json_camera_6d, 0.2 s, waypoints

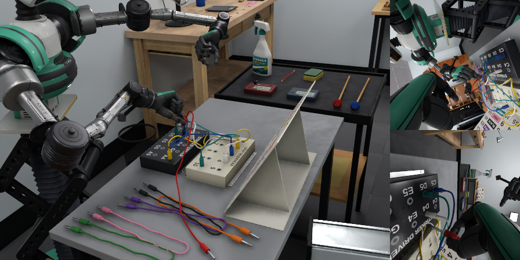R -40 -35 1396, 78 60 17, 17 -46 87, 2, tips 16 35 124, 16 58 126, 7 46 63, -10 43 56, -22 42 50. L 58 -248 1506, 27 77 -58, 96 -17 21, 8, tips 15 -30 124, 15 -63 125, 6 -43 74, -10 -40 66, -22 -39 59. Base. Camera 1550, -7 -89 -46
{"right": {"position": [-0.040, -0.035, 1.396], "rotation": [-0.599, 0.657, 0.459, 0.166, -0.458, 0.873], "gripper": 0.002, "thumb": [0.016, 0.035, 0.124], "index": [0.016, 0.058, 0.126], "middle": [0.007, 0.046, 0.063], "ring": [-0.010, 0.043, 0.056], "little": [-0.022, 0.042, 0.050]}, "left": {"position": [0.058, -0.248, 1.506], "rotation": [-0.065, 0.617, 0.785, 0.962, -0.172, 0.214], "gripper": 0.008, "thumb": [0.015, -0.030, 0.124], "index": [0.015, -0.063, 0.125], "middle": [0.006, -0.043, 0.074], "ring": [-0.010, -0.040, 0.066], "little": [-0.022, -0.039, 0.059]}, "base": [0.000, 0.000, 0.000]}

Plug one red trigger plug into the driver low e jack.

{"right": {"position": [-0.040, -0.029, 1.401], "rotation": [-0.582, 0.674, 0.455, 0.149, -0.462, 0.874], "gripper": 0.000, "thumb": [0.016, 0.050, 0.119], "index": [0.018, 0.043, 0.120], "middle": [0.007, 0.045, 0.063], "ring": [-0.010, 0.043, 0.056], "little": [-0.021, 0.041, 0.051]}, "left": {"position": [0.058, -0.248, 1.506], "rotation": [-0.065, 0.617, 0.785, 0.962, -0.171, 0.214], "gripper": 0.009, "thumb": [0.015, -0.029, 0.125], "index": [0.015, -0.063, 0.126], "middle": [0.006, -0.043, 0.074], "ring": [-0.010, -0.040, 0.065], "little": [-0.021, -0.040, 0.059]}, "base": [0.000, 0.000, 0.000]}
